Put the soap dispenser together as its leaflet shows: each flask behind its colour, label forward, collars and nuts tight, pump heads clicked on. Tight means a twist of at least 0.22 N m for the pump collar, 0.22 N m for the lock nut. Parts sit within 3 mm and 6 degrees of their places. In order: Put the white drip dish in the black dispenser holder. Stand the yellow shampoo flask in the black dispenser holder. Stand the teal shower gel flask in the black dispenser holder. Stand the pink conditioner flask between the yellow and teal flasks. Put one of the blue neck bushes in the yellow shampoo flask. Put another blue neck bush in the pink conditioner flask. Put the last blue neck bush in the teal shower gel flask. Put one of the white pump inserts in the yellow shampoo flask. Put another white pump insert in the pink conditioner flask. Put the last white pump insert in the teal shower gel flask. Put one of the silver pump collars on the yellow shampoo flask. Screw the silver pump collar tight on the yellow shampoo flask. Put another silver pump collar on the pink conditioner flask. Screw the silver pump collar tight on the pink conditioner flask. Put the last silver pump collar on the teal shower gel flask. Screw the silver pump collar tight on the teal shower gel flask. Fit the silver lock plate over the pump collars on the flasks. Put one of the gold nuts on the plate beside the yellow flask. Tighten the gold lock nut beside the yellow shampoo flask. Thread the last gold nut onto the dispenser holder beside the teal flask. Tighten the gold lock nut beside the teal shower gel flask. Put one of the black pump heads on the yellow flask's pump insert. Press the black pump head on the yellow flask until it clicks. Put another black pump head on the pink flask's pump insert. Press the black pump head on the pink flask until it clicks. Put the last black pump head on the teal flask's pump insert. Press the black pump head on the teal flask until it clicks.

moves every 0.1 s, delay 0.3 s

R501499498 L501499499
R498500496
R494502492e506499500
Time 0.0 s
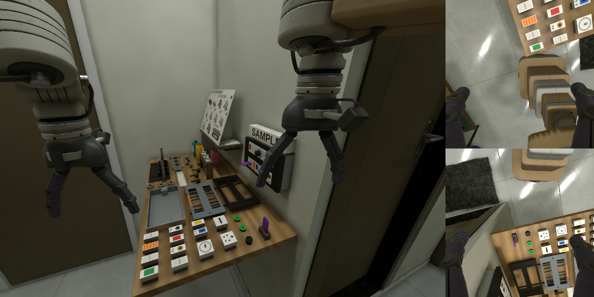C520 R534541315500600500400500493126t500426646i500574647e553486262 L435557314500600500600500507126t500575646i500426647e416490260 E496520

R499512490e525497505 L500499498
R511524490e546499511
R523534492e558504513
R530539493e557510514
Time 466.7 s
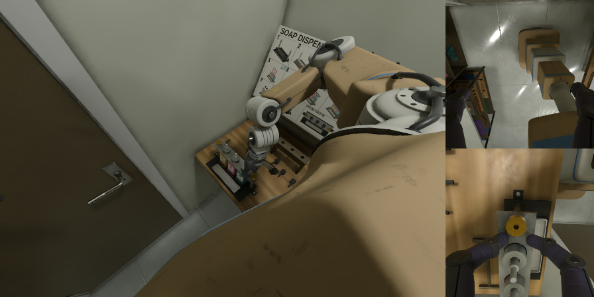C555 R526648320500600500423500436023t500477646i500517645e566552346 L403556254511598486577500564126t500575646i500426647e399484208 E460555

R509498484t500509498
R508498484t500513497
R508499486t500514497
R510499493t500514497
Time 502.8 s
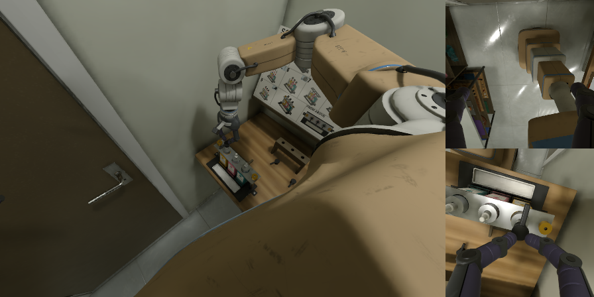C555 R504633352500600500420500561008t500489646i500514647e552540349 L403557254512598486577500564126t500575646i500426647e399484208 E460555

R499502498500500499500t500502499i500498499
R500504499t500506497i500491496
R500506499t500504498i500494497
R500507498t500509496i500486494
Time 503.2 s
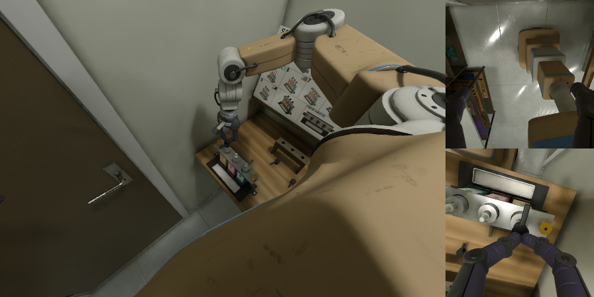C555 R504634352500600500420500561000t500494647i500509647e552540349 L403557254512598486577500564126t500575646i500426647e399484208 E460555

R501508498t500516492i500476487
R501509498t500521488i500469481
R501507499
hold
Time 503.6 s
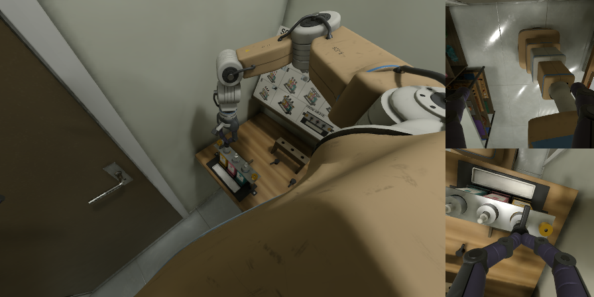C555 R503635352501600500420500561000t500495646i500508647e550541350 L403557254512598486577500564126t500575646i500426647e399484209 E460555

hold
R501503498
R501498499
R501493499
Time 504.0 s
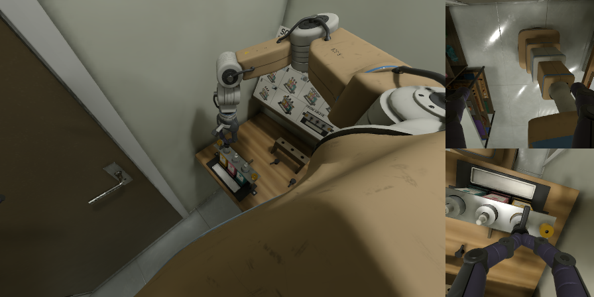C555 R503636352501600500421500561000t500497645i500507646e550542350 L403557254512598486577500564126t500575646i500426647e399484209 E460555

R501488498
R501488497
hold
hold
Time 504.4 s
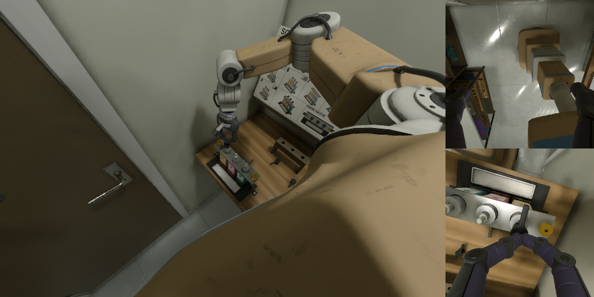C555 R503635352501600500420501561000t500497645i500507646e550542349 L403557254512598486577500564126t500575646i500426647e399484208 E460555

hold
R502492500
R505486500501501500500t500513491i500477486e502487501
R515491501502502499500t500495498i500496496e508486500
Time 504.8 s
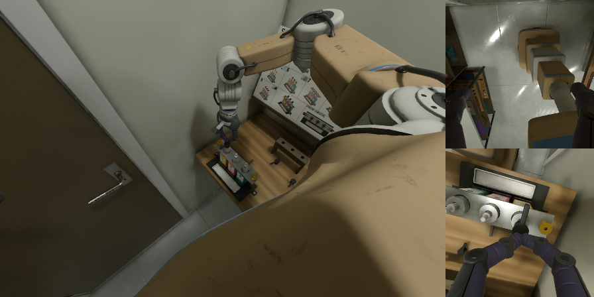C555 R503633352501600500421500561000t500497645i500507646e551540349 L403557254512598486577500564126t500575646i500426647e399484208 E460555

R527500502502502498500t500480500i500516500e515493499
R536510502501503498500t500478501i500522502e524504499
R542517503502504497500t500481502
R544523502503504497500
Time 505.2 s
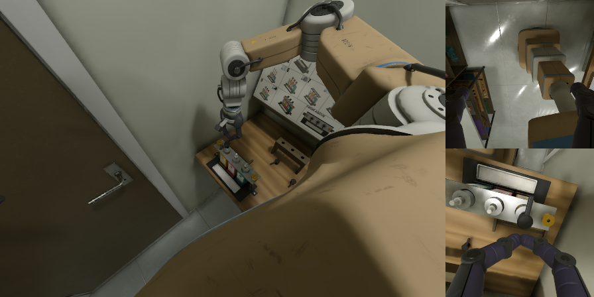C555 R510630353502600502422500562000t500491644i500507644e556536349 L403557254512598486577500564126t500575646i500426647e399484208 E460555

R542524501503504497500t500497500i500504500
R542525500503504497500
R541525500503504498500
R541527499503504498500i500499500
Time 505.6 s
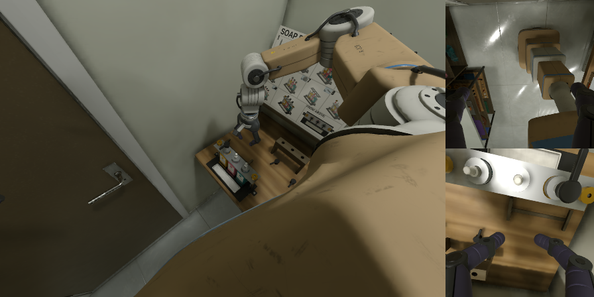C555 R528640354506600505426501567039t500472646i500527647e568541347 L403557254512598486577500564126t500575646i500426647e399484208 E460555

R540528499503504497500t500501501
R538527498503504497500
R538528497504504498500
R538530495504504498500
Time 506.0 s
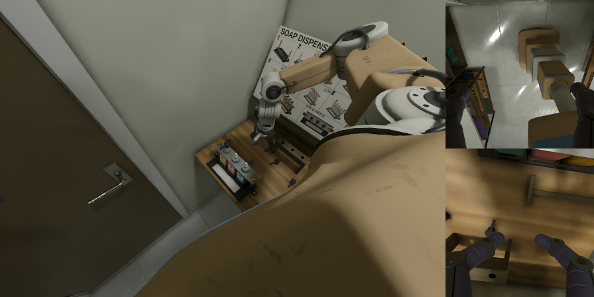C555 R544651355510599508429501571038t500472645i500527647e576545344 L403557254512598486577500564126t500575646i500426647e399484208 E460555

R535528494503504498500
R528523494503503499500
R519517495502502499500
R510508496
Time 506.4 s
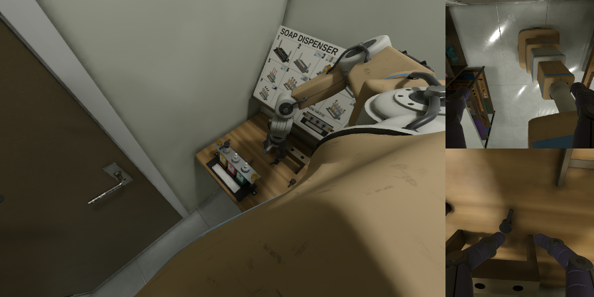C555 R562666354515598512435501576037t500473646i500526647e583552340 L403557254512598486577500564126t500575646i500426647e398484208 E460555

R503501497501501500500
hold
hold
R500507499
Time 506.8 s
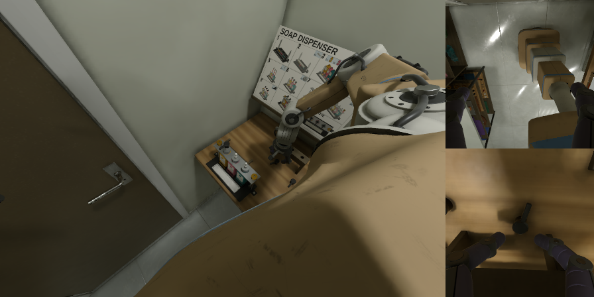C555 R568671353516598513436500577037t500473646i500526647e584554339 L403557254512598486577500564126t500575646i500426647e398484208 E460555

R500515500500500501500
R500517500
R500514500
R500511500e495511499
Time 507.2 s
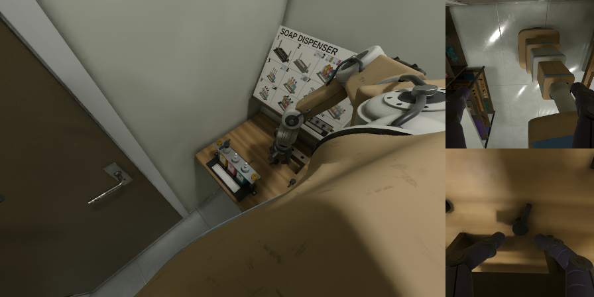C555 R568673353516598513437500577037t500473646i500526647e584555339 L403557254512598486577500564126t500575646i500426647e398484209 E460555

R501509499500500500500e497510498
R501504499e499506498
R500500499
hold
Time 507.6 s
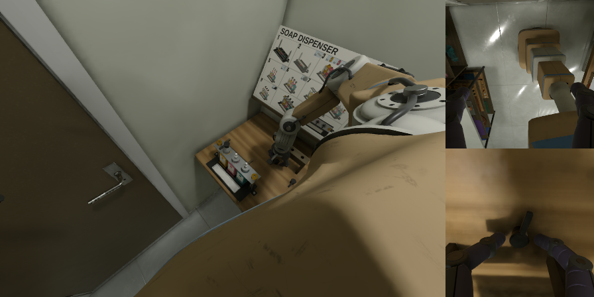C555 R568680353516598513437500577037t500473646i500526647e581560339 L403557254512598486577500564126t500575646i500426647e399484208 E460555

hold
Rt500506500i500494500
hold
Rt500506500
Rt500506500i500494500
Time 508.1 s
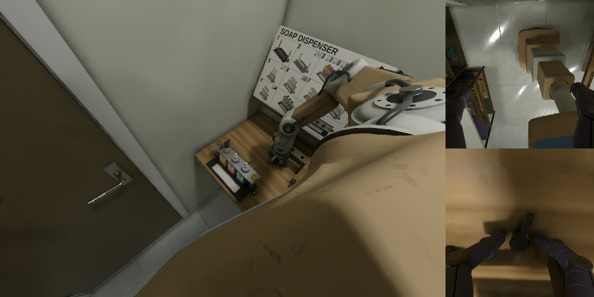C555 R568681353516598513437500577035t500474646i500526647e581561338 L403557254512598486577500564126t500575646i500426647e398484208 E460555

Rt500506500i500494500
Rt500506500i500494500
Rt500502499i500498499
Rt500507497i500489496
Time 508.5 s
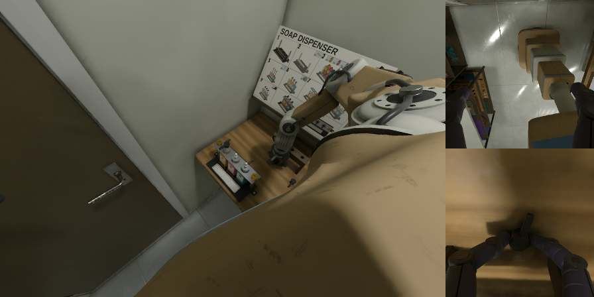C555 R568681353516598513437500577020t500482647i500519647e581561338 L403557254512598486577500564126t500575646i500426647e398484208 E460555

Rt500512494i500481492
Rt500516493i500476489
R500497498i500477490
R500490498
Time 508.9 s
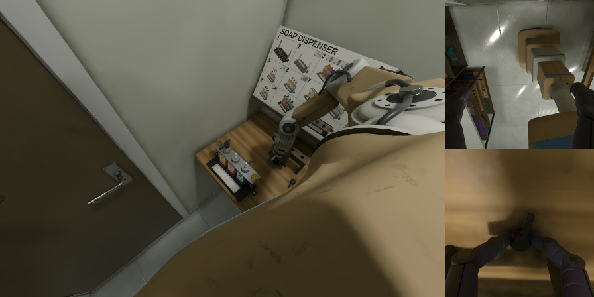C555 R568681354516598513437500577018t500483646i500518647e581561338 L403557254512598486577500564126t500575646i500426647e398484208 E460555

R499481499
R495476498500498500500
R489473497500497500500
R479469495500495500500
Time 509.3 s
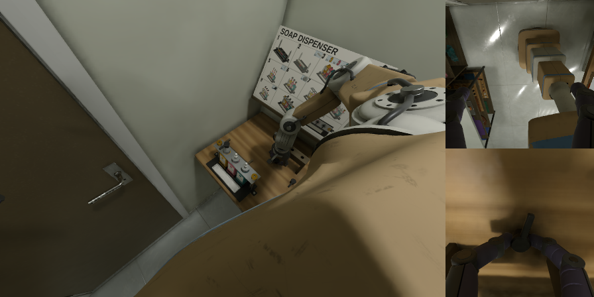C555 R568678353516598513437500577016t500484646i500517646e582560338 L403557254512598486577500564126t500575646i500426647e398484208 E460555

R469465493500494499500
R464464491500494499500
R462465491500494499500e480491512
R462467490500493499500e475491514
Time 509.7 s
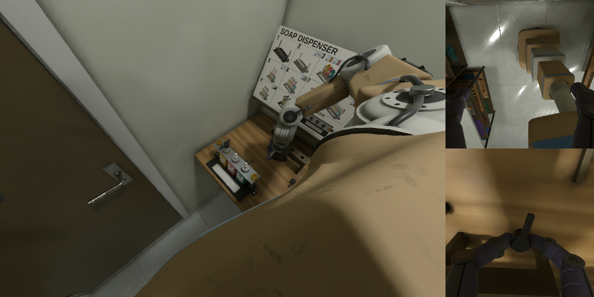C555 R559664352514598515431499573016t500484646i500517646e584553339 L403557254512598486577500564126t500575646i500426647e398484209 E460555

R461466489500493499500
R461468489499494499500
R458469489499494499500e459488514
R457471488500494499500e451479514
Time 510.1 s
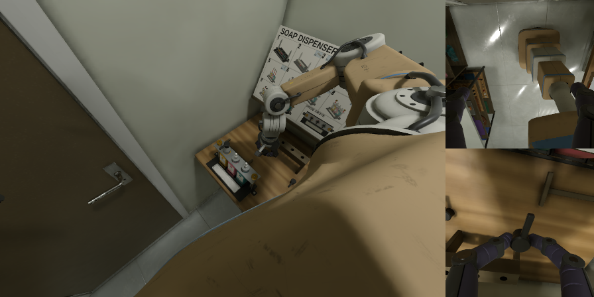C555 R545651349513598516425499566016t500484646i500517646e579550343 L403557254512598486577500564126t500575646i500426647e399484208 E460555

R457473487500495499500e446472511
R460477487500497499500e448475506
R464483488e453480500
R474494490e464489498
